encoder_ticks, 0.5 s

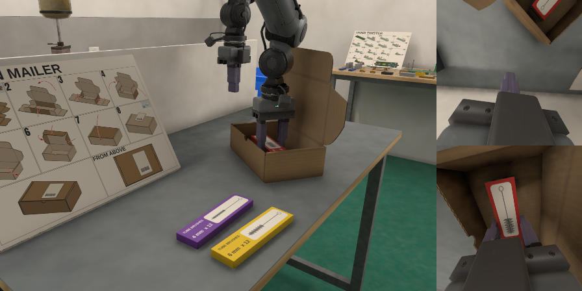R joints 66 2 -108 62 -63 -13 48, 456 -1 796, 0 0 -100, 97 23 0, 45. L joints 72 46 -101 112 -72 -20 106, 379 214 902, 0 0 -100, -74 -67 0, 0. Torso joints 518. Base. Camera 263 -841 1099, 6 94 -34, 100 -6 1
2800,2068,821,2752,1333,1903,2590,45,2871,2568,900,3318,1226,1819,3255,0,518,0,0,2048

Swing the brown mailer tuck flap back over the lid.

2813,2080,829,2781,1318,1899,2605,56,2898,2570,888,3334,1221,1835,3272,0,519,0,0,2048
